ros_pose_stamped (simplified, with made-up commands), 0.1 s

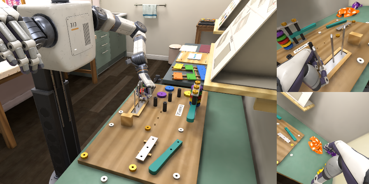R 320 -481 440, 0 0 -100, 100 0 0, 96, tips 15 -12 123, 21 106 124, 4 106 125, -13 107 122, -28 104 102. L 371 113 42, -16 -39 -91, -92 38 0, 7, tips 17 -31 106, 18 -61 108, 6 -45 66, -10 -42 59, -21 -41 54. Base. Camera 687 -747 567, -32 83 -46, 93 36 -1
right_pose: {position: {x: 0.3203, y: -0.4805, z: 0.4400}, orientation: {x: 0.707, y: 0.707, z: 0.000, w: 0.000}}
right_gripper: {position: 0.0960}
right_thumb: {thumb_x: 0.0150, thumb_y: -0.0120, thumb_z: 0.1231}
right_index: {index_x: 0.0211, index_y: 0.1056, index_z: 0.1242}
right_middle: {middle_x: 0.0039, middle_y: 0.1063, middle_z: 0.1253}
right_ring: {ring_x: -0.0125, ring_y: 0.1067, ring_z: 0.1216}
right_little: {little_x: -0.0281, little_y: 0.1044, little_z: 0.1022}
left_pose: {position: {x: 0.3713, y: 0.1129, z: 0.0421}, orientation: {x: 0.542, y: -0.813, z: 0.120, w: 0.178}}
left_gripper: {position: 0.0074}
left_thumb: {thumb_x: 0.0173, thumb_y: -0.0306, thumb_z: 0.1065}
left_index: {index_x: 0.0181, index_y: -0.0615, index_z: 0.1083}
left_middle: {middle_x: 0.0061, middle_y: -0.0446, middle_z: 0.0662}
left_ring: {ring_x: -0.0099, ring_y: -0.0419, ring_z: 0.0591}
left_little: {little_x: -0.0213, little_y: -0.0410, little_z: 0.0537}
base: {forward: 0.0000, left: 0.0000, turn_left: 0.000}

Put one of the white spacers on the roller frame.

right_pose: {position: {x: 0.3204, y: -0.4806, z: 0.4401}, orientation: {x: 0.707, y: 0.707, z: 0.000, w: 0.000}}
left_pose: {position: {x: 0.3711, y: 0.1128, z: 0.0268}, orientation: {x: 0.542, y: -0.813, z: 0.120, w: 0.177}}
left_gripper: {position: 0.0041}
left_thumb: {thumb_x: 0.0169, thumb_y: -0.0318, thumb_z: 0.1056}
left_index: {index_x: 0.0188, index_y: -0.0574, index_z: 0.1063}
left_middle: {middle_x: 0.0061, middle_y: -0.0446, middle_z: 0.0663}
left_ring: {ring_x: -0.0100, ring_y: -0.0418, ring_z: 0.0589}
left_little: {little_x: -0.0208, little_y: -0.0410, little_z: 0.0539}
base: {forward: 0.0000, left: 0.0002, turn_left: 0.000}
